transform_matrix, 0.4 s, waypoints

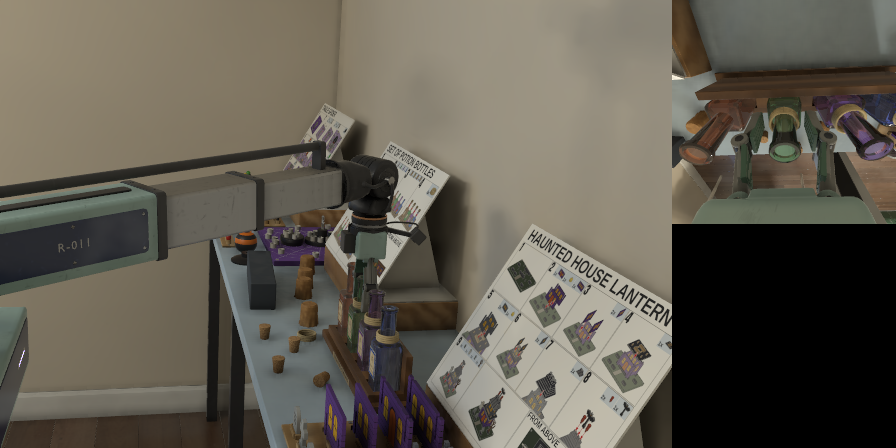R 704 412 922, 0 0 -100, 0 -100 0, 52. Base. Camera 315 -989 1429, 22 94 -25, 98 -21 5
matrix: 1.000 -0.001 0.000 0.704 -0.001 -1.000 -0.001 0.412 0.000 0.001 -1.000 0.922; gripper: 0.052
base: 0.000 0.000 0.000

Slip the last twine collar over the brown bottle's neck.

matrix: 1.000 -0.028 -0.012 0.676 -0.028 -1.000 0.003 0.418 -0.012 -0.002 -1.000 0.942
